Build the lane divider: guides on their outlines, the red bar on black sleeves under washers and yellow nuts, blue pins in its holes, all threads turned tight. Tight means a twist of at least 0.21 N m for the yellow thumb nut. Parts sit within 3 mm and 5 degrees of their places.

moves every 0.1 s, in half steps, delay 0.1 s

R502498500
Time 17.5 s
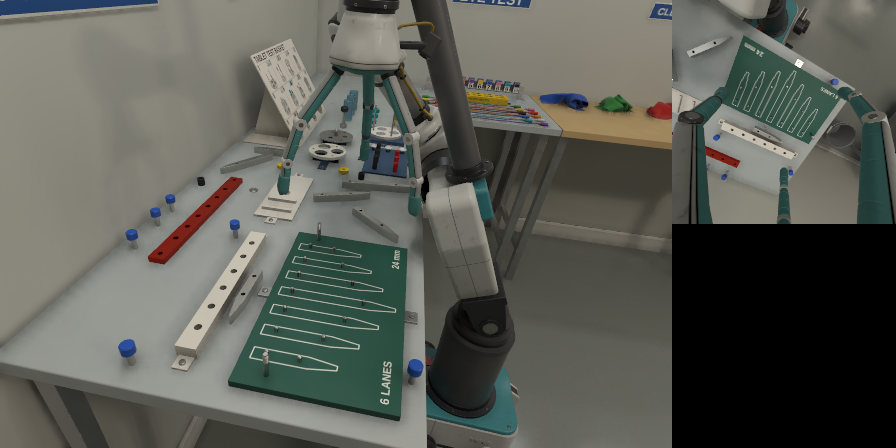C533 R509560369500600500479500402175t500404700i583548700m417548700e513521453

R502500500
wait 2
Re497496503
hold
R501498498e497490507
Re496490507
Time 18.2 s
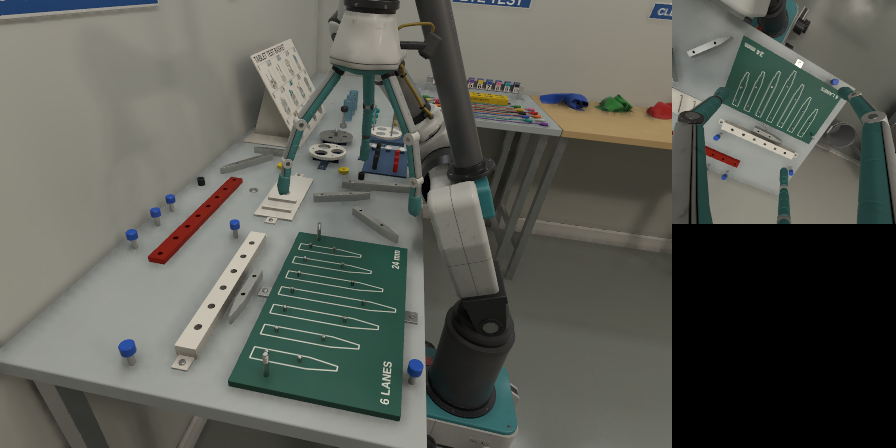C533 R509560369500600500479500402175t500404700i583548700m417548700e513520453

R500500498e496488509
Re496488509
Re498486509
Re498484509
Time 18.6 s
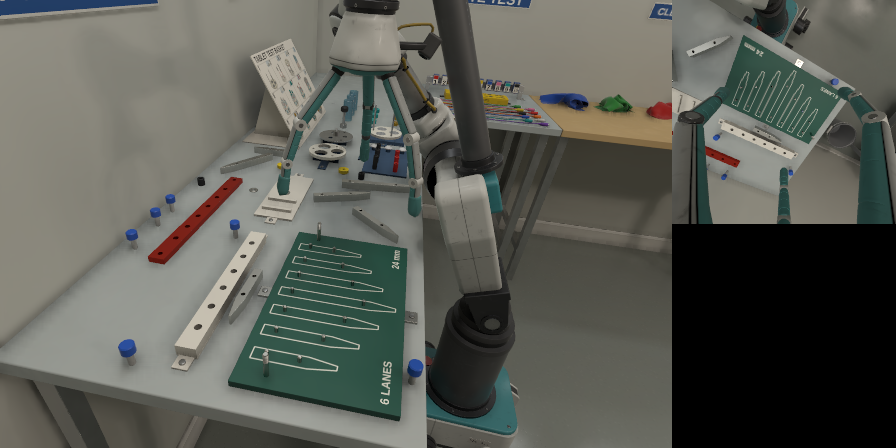C533 R509560369500600500479500402175t500404700i583548700m417548700e514518454

Re500480510
Re500478510
Re500476510
Re500476510
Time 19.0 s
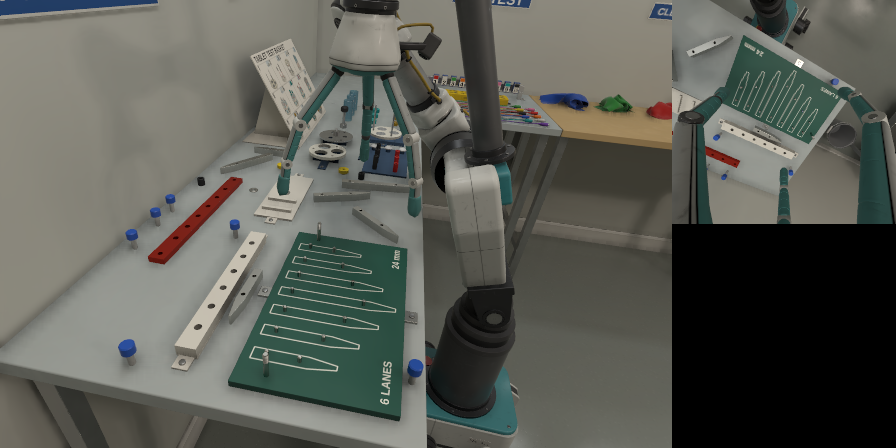C533 R509560369500600500479500402175t500404700i583548700m417548700e514514456

Re502474510
Re502474510
Re504472509
Re504470509
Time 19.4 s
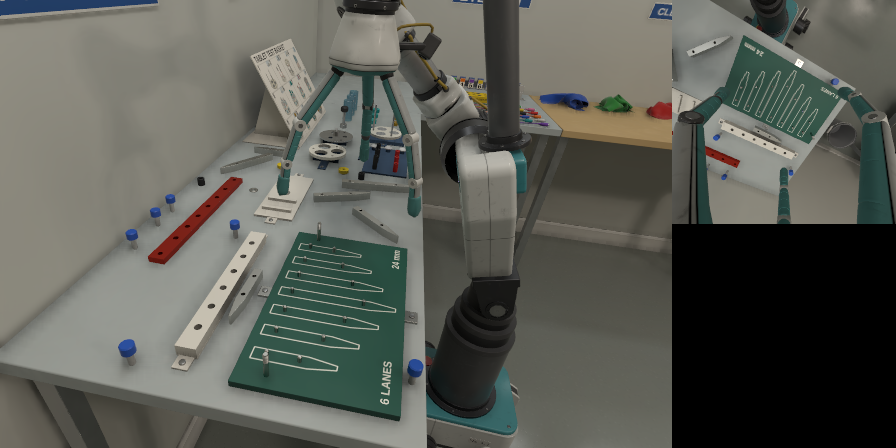C533 R509560369500600500478500402175t500404700i583548700m417548700e515509457

R502500500e504468509
Re504466509
Re504466507
Re506464507
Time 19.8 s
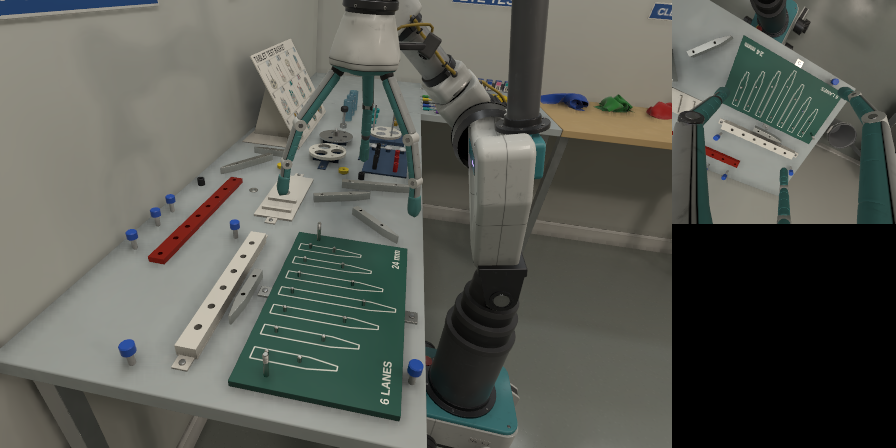C533 R509560369500600500478500402175t500404700i583548700m417548700e516503458

Re506464507
Re505464505
Re505464505
Re505466503
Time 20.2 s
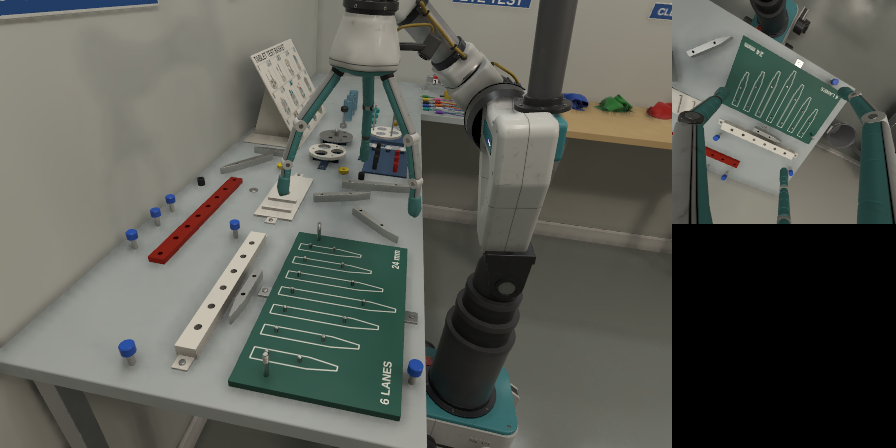C533 R509560369500600500479500402175t500404700i583548700m417548700e518496459

Re503468503
Re503468503
Re502466501
Re502466501
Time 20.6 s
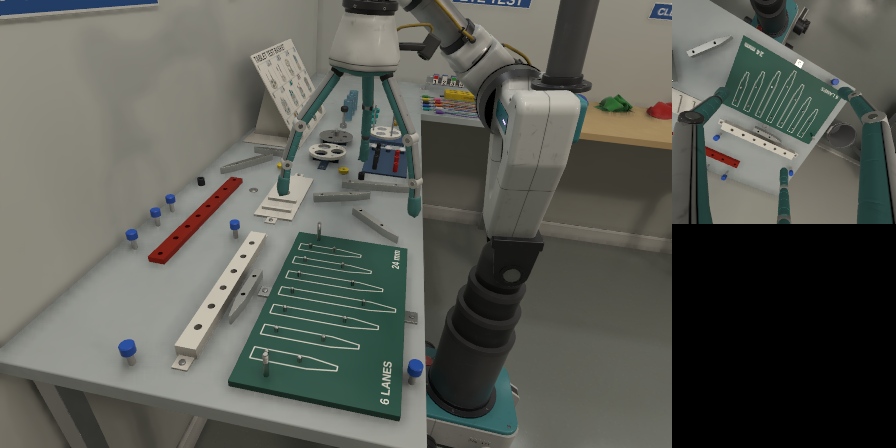C533 R509560369500600500479500402175t500404700i583548700m417548700e519490460

Re502466500
Re502466500
Re502466500
Re500468500
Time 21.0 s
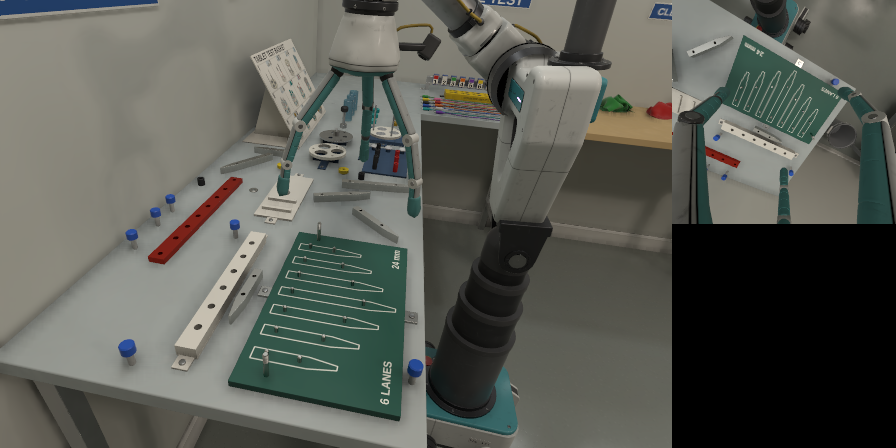C533 R509560369500600500478500402175t500404700i583548700m417548700e519483459

Re500468498
Re500468498
Re500468498
Re497470497
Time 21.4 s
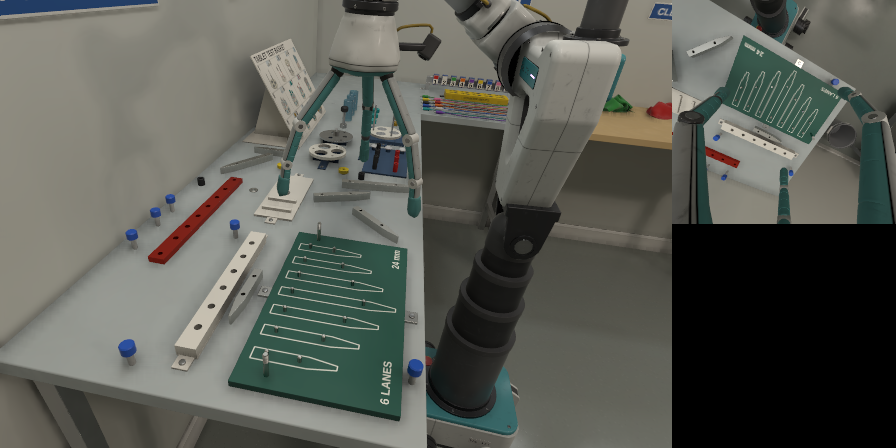C533 R509560369500600500479500402175t500404700i583548700m417548700e520477459

Re497468497
Re497468497
Re497470497
Re495472497
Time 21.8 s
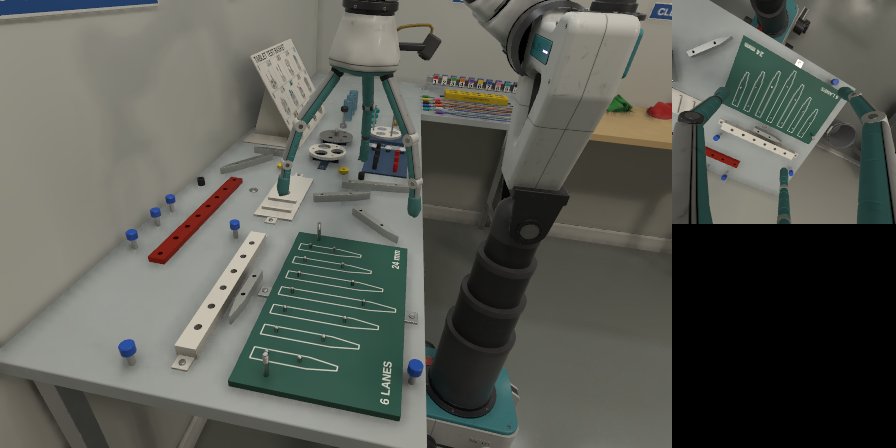C533 R509560369500600500479500402175t500404700i583548700m417548700e519471458

Re495470495
R503498497e495468495
Re494468493
Re494468493
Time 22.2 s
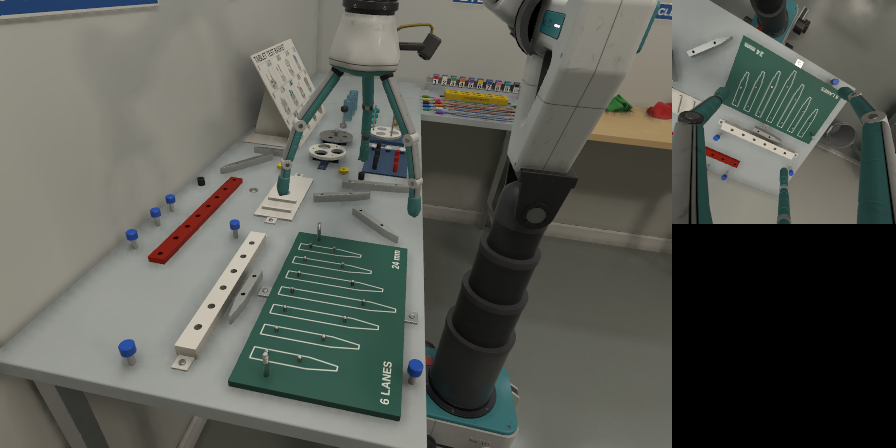C533 R509560369500600500478500402175t500404700i583548700m417548700e519466457

Re495472495
R502498500e495476495
R502496500e495480497
Re495480495
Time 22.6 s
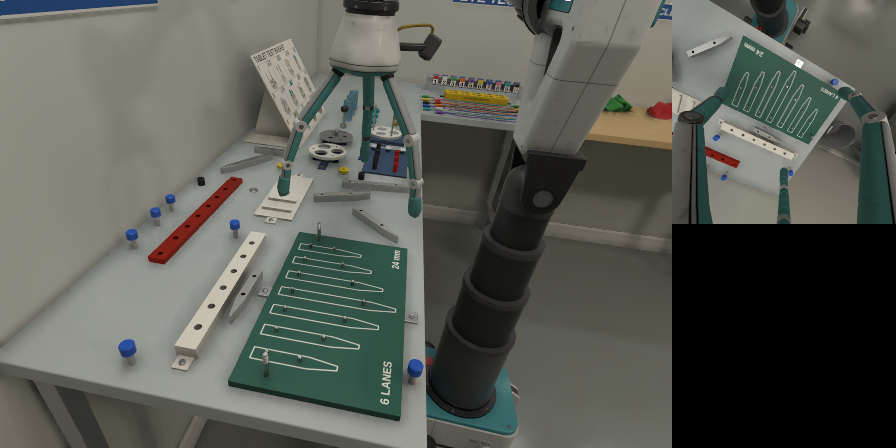C533 R509560369500600500479500402175t500404700i583548700m417548700e518461456

Re495482495
Re495484495
Re495486497
Re495488497
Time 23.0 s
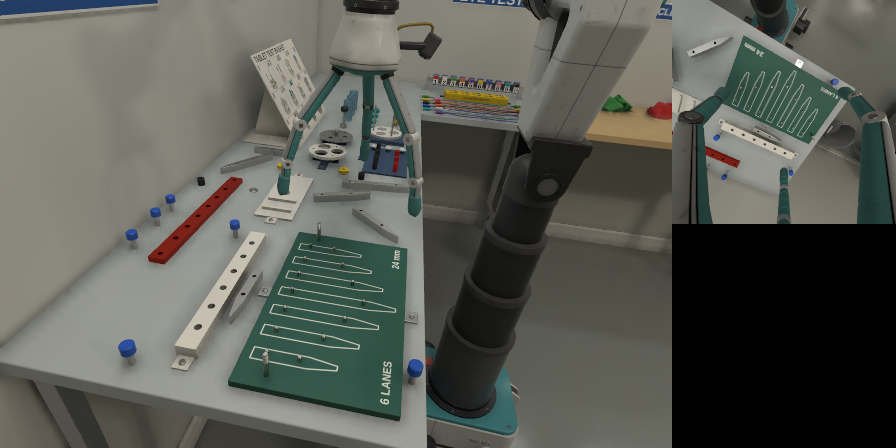C533 R509560369500600500478500402175t500404700i583548700m417548700e517457455

hold
Re497490497
hold
Re498492499
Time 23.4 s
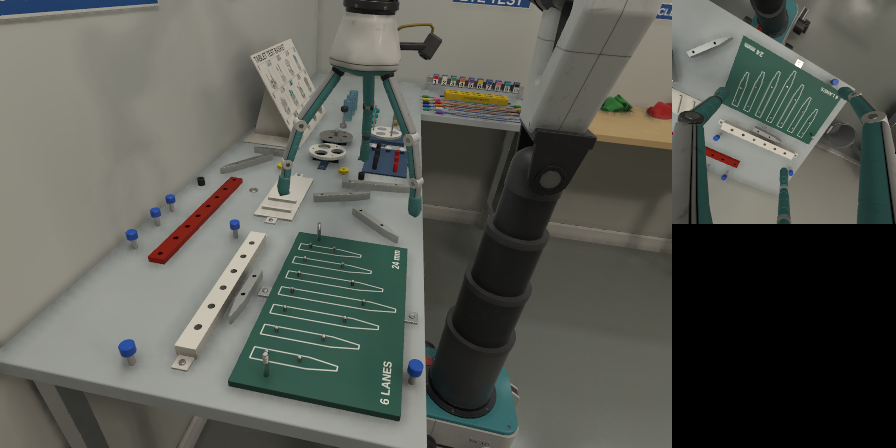C533 R509560369500600500479500402175t500404700i583548700m417548700e517455454

hold
hold
hold
hold
R496496517500506500500t500503500i497499500m503499500
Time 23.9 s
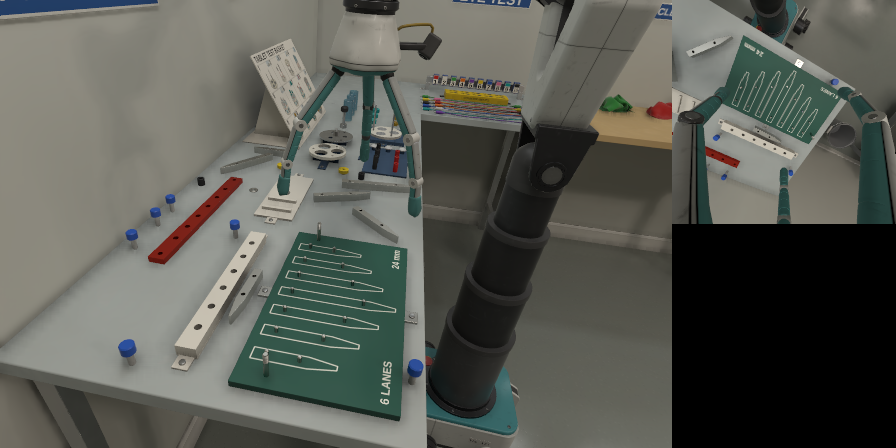C533 R509560369500600500479500402175t500404700i583548700m417548700e516454454

R489496542500516500500t500509500i492496500m508496500
R479498577500534500500t500512500i490494500m510494500
R472498607500552500500t500511500i491494500m509494500e510470588
R467498629500566500500t500511500i491494500m509494500
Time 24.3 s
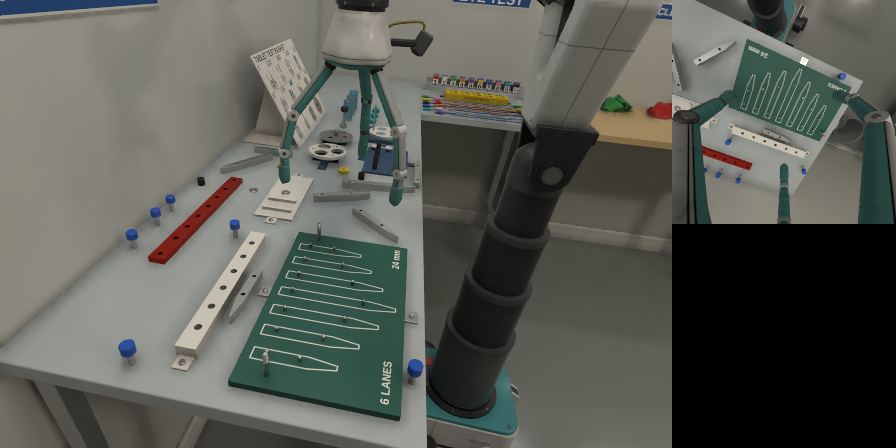C533 R506560377500600500466500406157t500415700i574543700m427543700e516453460

R465496638500572500500t500511500i491495500m509495500
R465498640500574500500t500511500i490495500m509495500
R463498640502576500500t500511500i490495500m510495500e535472605
R463498638502576500500t500511500i490494500m510495500
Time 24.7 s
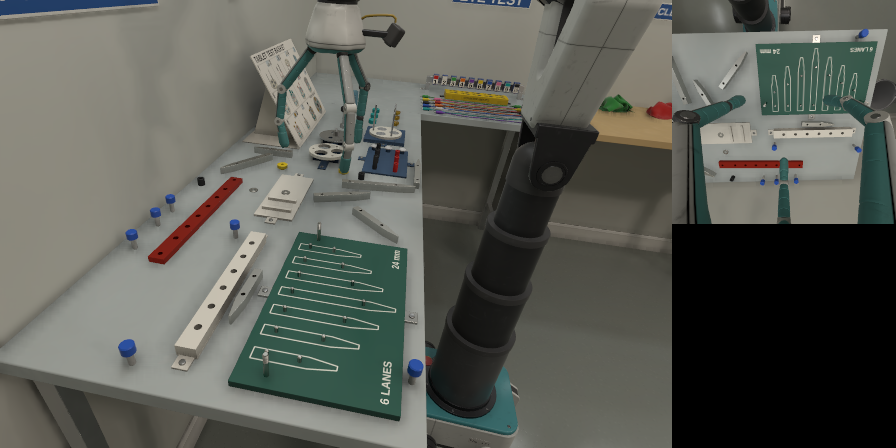C533 R499560401500600499429499429129t500430700i562536700m438536700e520447479

R463498638502576500500t500511500i491494500m510494500
R462498636502576500500t500511500i490494500m510494500e544484592
R463498638502576500500t500511500i490494500m510494500e548486589
R462496636502576500500t500511500i490494500m510494500e548490581
